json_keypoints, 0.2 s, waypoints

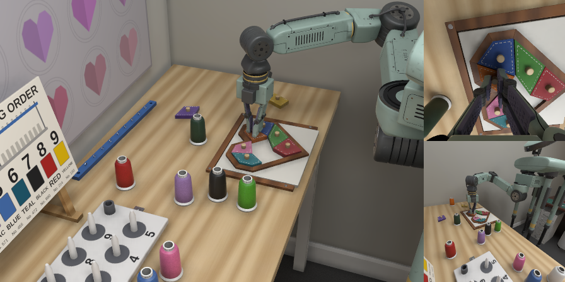R 622 -60 41, 0 0 -100, -100 -9 0, 10. Base. Camera 41 964 829, 47 -67 -58, -83 -56 -2
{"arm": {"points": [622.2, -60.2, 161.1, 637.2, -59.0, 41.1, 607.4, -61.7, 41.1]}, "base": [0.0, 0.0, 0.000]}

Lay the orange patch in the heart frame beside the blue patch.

{"arm": {"points": [622.3, -60.3, 161.4, 644.8, -58.4, 41.4, 599.9, -62.5, 41.4]}, "base": [0.1, 0.0, 0.000]}
